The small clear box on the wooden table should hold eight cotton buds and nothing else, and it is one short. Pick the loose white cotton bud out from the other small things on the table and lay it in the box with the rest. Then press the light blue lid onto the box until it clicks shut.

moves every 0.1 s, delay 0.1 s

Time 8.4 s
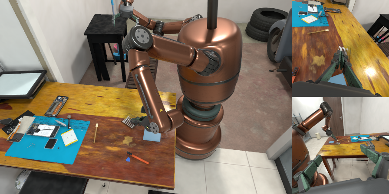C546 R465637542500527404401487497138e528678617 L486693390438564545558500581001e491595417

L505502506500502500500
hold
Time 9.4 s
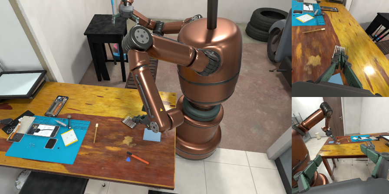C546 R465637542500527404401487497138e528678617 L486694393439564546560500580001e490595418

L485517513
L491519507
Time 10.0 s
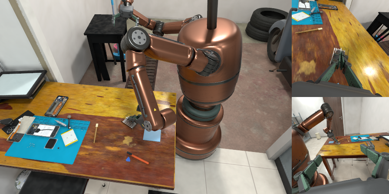C546 R465637542500527404401487497138e528678617 L481701398439564546560500580001e488599422

hold
hold
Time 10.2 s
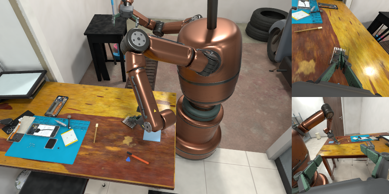C546 R465637542500527404401487497138e528678617 L481702398439564546560500580001e488600421

L501500500500500500510
L500499500500500500507
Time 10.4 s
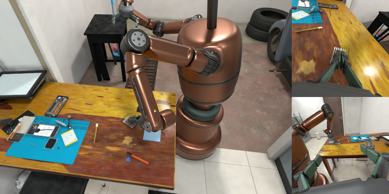C546 R465637542500527404401487497138e528678617 L481702398439564546560500580001e488600421

hold
hold
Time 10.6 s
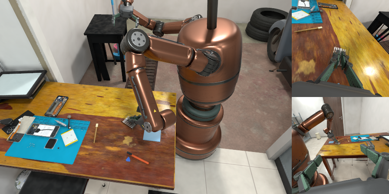C546 R465637542500527404401487497138e528678617 L481702398439565546560500580012e488600421

L501498500
L501493500
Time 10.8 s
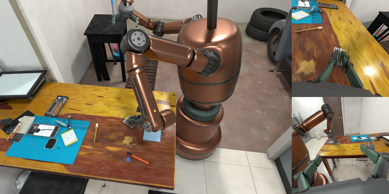C546 R465637542500527404401487497138e528678617 L481702398439565546560500580013e488600421

L502486499
L506479497
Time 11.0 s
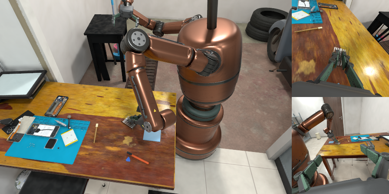C546 R465637542500527404401487497138e528678617 L481702398439565546560500580013e488599422

L509475495
L509480495
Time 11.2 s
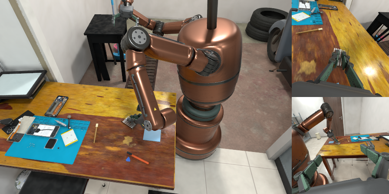C546 R465637542500527404401487497138e528678617 L481698397439565546560500580013e489596423

hold
hold
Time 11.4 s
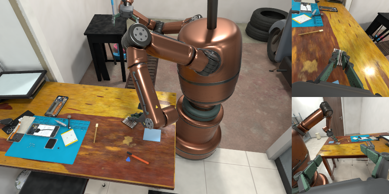C546 R465637542500527404401487497138e528678617 L483694397439565546560500580013e490595423

hold
L500499499
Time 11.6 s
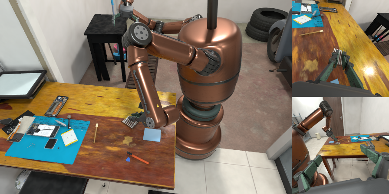C546 R465637542500527404401487497138e528678617 L483694396439565546560500580013e490594423

hold
L501499499500499500540
L507499494500496500540
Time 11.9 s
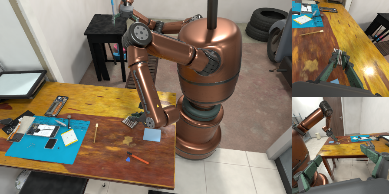C546 R465637542500527404401487497138e528678617 L483694396439565546560500580013e490594423

L515498486499491499540
L526494476499486498540
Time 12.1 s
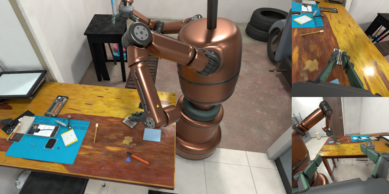C546 R464637542500527404401487497138e528678617 L484694396438565545559500581022e490594422

L534491467498481497540
L540489461498478496540
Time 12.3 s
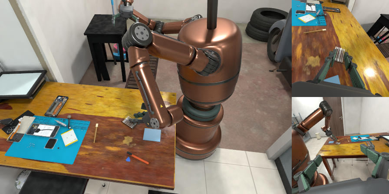C546 R465637542500527404401487497138e528678617 L488693392436566540552500585039e491593419

L543491459498476496540
L544499463499476496537
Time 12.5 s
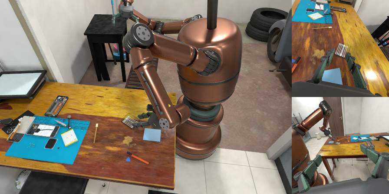C546 R465637542500527404401487497138e528678617 L492692387433567533545500589053e492593417

L544509470499476497500
L537520483500479498500
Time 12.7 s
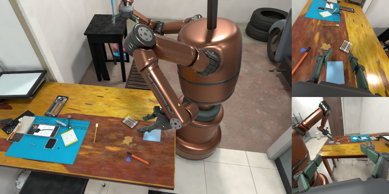C546 R465637542500527404401487497138e528678617 L499690381431569524533500595071e494592412

L529527495500484499500
L518525503500490499500
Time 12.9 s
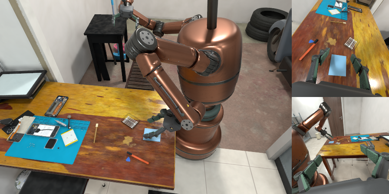C546 R465637542500527404401487497138e528678617 L507694377429569513518500598090e495595403

L510518506
hold
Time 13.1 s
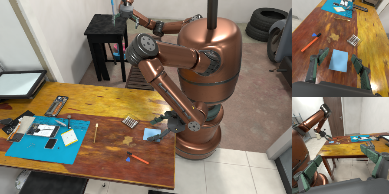C546 R465637542500527404401487497138e528678617 L509697377429569510514500599090e496596401

L502504503
L501501501500500500500
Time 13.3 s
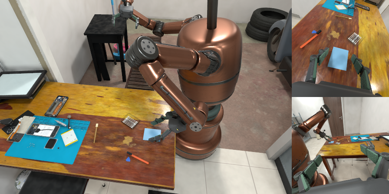C546 R465637542500527404401487497138e528678617 L510699378429570509512500599090e496598399

hold
L500500500
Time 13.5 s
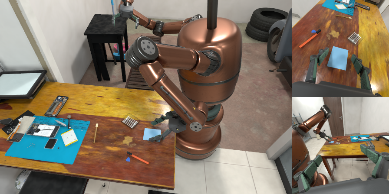C546 R465637542500527404401487497138e528678617 L510700379429570509512500599090e496598399

hold
hold
L500507500
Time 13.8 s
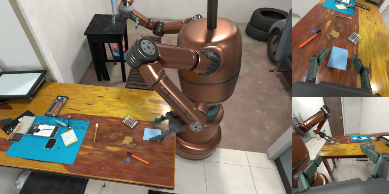C546 R465637542500527404401487497138e528678617 L510700379429570509512500599090e496598399

L500513500
L500516500
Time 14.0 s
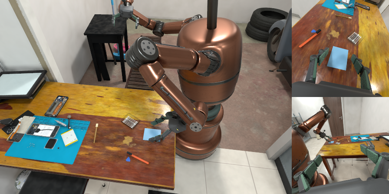C546 R465637542500527404401487497138e528678617 L510701379429570509512500599090e496598399

L500513500
hold
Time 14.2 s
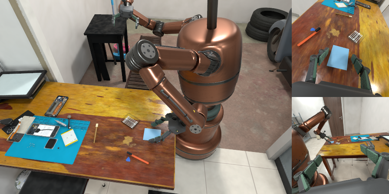C546 R465637542500527404401487497138e528678617 L510703379429570509512500599090e496600397

L501503500
hold
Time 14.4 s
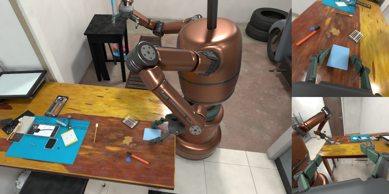C546 R465637542500527404401487497138e528678617 L510704379429570509512500599090e496601396

hold
hold
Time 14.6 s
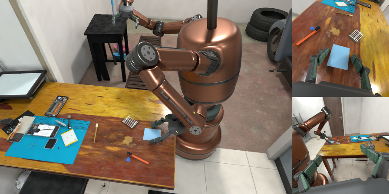C546 R465637542500527404401487497138e528678617 L510705379429570509512500599090e496601396

hold
L500500500500500500472
hold
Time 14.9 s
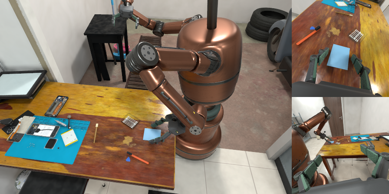C546 R465637542500527404401487497138e528678617 L510705378429570509512500599089e496601396

hold
L500500501
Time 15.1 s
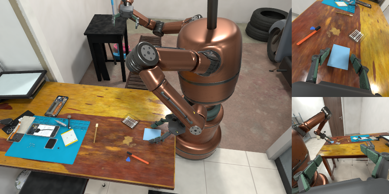C546 R465637542500527404401487497138e528678617 L510704378429570508512500599077e496601396

hold
hold
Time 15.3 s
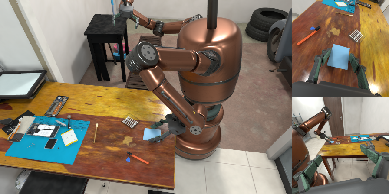C546 R465637542500527404401487497138e528678617 L510704378429570508512500599073e496601396

hold
hold
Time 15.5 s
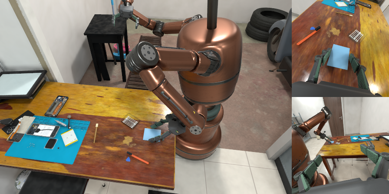C546 R465637542500527404401487497138e528678617 L510704378429570508512500599073e496601396

L499498499
L498492496500501500500
L496484496500505500500
L494475499500511500500
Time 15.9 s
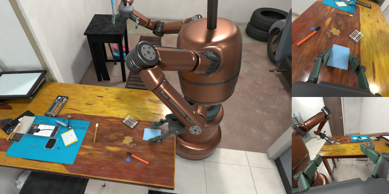C546 R465637542500527404401487497138e528678617 L510704378429570509512500599073e496601396

L488470505500518500500
L481469512500522500500
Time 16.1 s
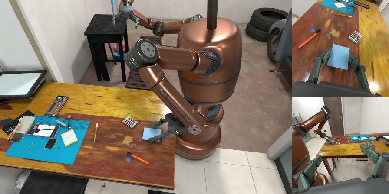C546 R465637542500527404401487497138e528678617 L509700378430570513518500598073e495598401

L473474518500525501500
L468482523500526501500
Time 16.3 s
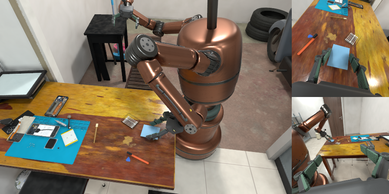C546 R465637542500527404401487497138e528678617 L507696379431570519527500596073e495596403

L467491525500525501500
L470500523500522501500
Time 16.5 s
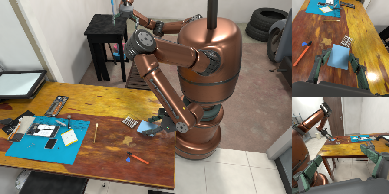C546 R465637542500527404401487497138e528678617 L502692382434570528539500592073e493594409

L476505518500517500500
L484507513500511500500
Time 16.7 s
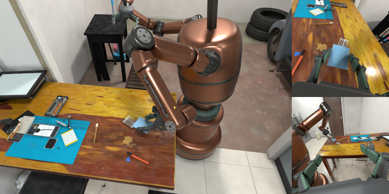C546 R465637542500527404401487497138e528678617 L497692386438570537551500586073e492594414

L491505507500506500500
L496503503
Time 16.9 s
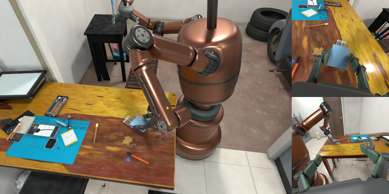C546 R465637542500527404401487497138e528678617 L494693388442570542558500582073e491595417

hold
hold
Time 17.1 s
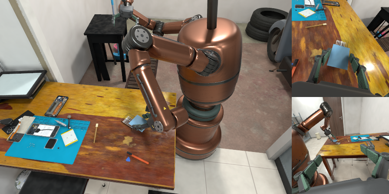C546 R465637542500527404401487497138e528678617 L493694389442570543559500580073e491596418

L500500500
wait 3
L492500506
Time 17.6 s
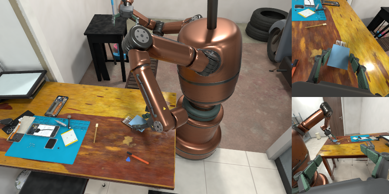C546 R465637542500527404401487497138e528678617 L493694389442570543560500580073e490596417

L484500512
L473501520
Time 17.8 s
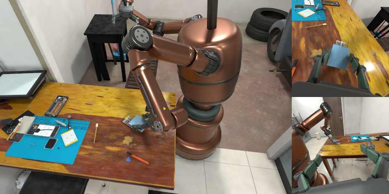C546 R465637542500527404401487497138e528678617 L492694389442570543560500580073e490595419

L468502524
L469506523
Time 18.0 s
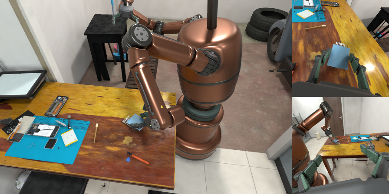C546 R465637542500527404401487497138e528678617 L488694393443570543560500580073e490595424

L475510519
L485512512
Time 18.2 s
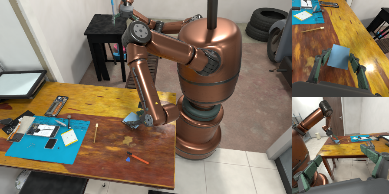C546 R465637542500527404401487497138e528678617 L484695396443570543560500580073e489594427

L492511506
L498509502
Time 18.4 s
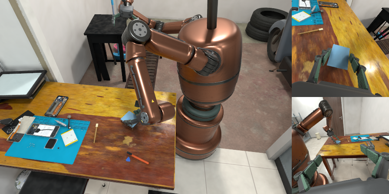C546 R465637542500527404401487497138e528678617 L480696398443570543560500580073e489595430

L499507500
L500507500
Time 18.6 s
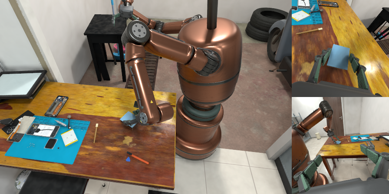C546 R465637542500527404401487497138e528678617 L480698399442570543560500580073e488596430

L500508500
L501509500
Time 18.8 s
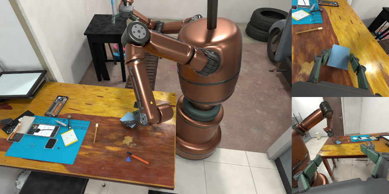C546 R465637542500527404401487497138e528678617 L480699399442570543560500580073e488597430

L501511500
L500513500
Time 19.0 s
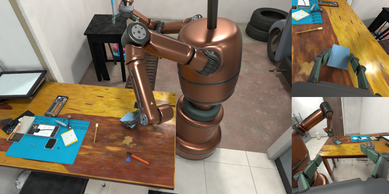C546 R465637542500527404401487497138e528678617 L480699399442569543560500580073e488597429

L500514500
L500514500
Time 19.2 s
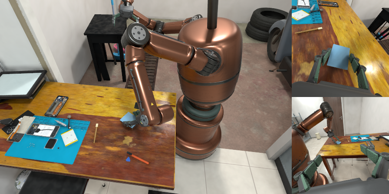C546 R465637542500527404401487497138e528678617 L480700399441569543560500580073e488598428

L500512500
L500506500
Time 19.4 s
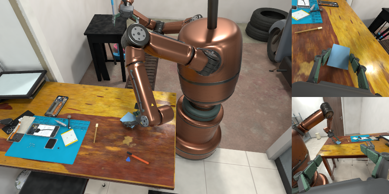C546 R465637542500527404401487497138e528678617 L480701399441568543560500580074e487599427

L500502500
L500498500
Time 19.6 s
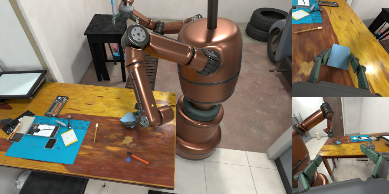C546 R465637542500527404401487497138e528678617 L480701399441568543560500580073e487599428

L500495500
hold
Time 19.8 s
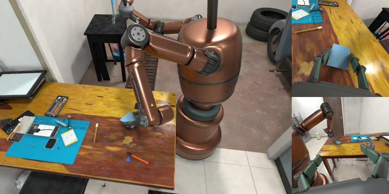C546 R465637542500527404401487497138e528678617 L480701399442569543560500580073e488598428

L501495500
hold
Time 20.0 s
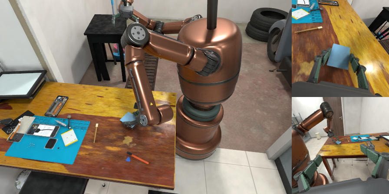C546 R464637542500527404401487497138e528678617 L479700399442570543559500580073e488598430

hold
hold
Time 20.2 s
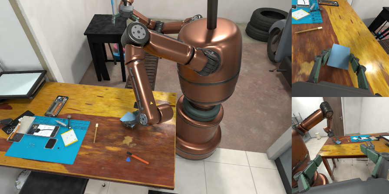C546 R465637542500527404401487497138e528678617 L480699399442570543560500580073e488597430

hold
hold
L500499500500500500540
